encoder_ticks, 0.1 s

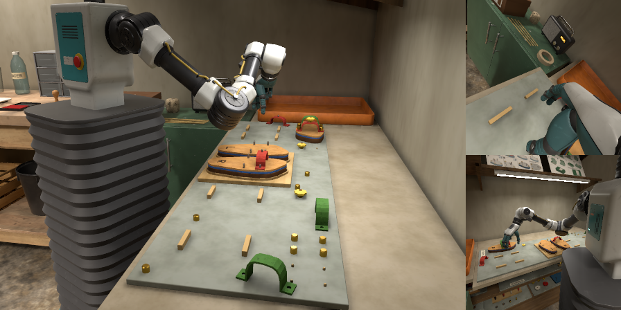R joints 15 50 117 74 -85 -23, 450 -311 121, -1 1 -100, 65 76 0, 77, tips 15 1 124, 24 93 126, 7 92 125, -10 40 66, -22 39 60. Torso joints 349. Base. Camera -736 -1095 429, 75 58 -33, 61 -80 -1
2224,2613,3377,2893,1076,1787,77,15,1,124,24,93,126,7,92,125,-10,40,66,-22,39,60,349,0,0,2048

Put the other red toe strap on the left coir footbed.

2213,2631,3379,2905,1095,1787,77,15,1,124,24,93,126,6,93,125,-10,40,65,-21,39,60,349,13,11,2071
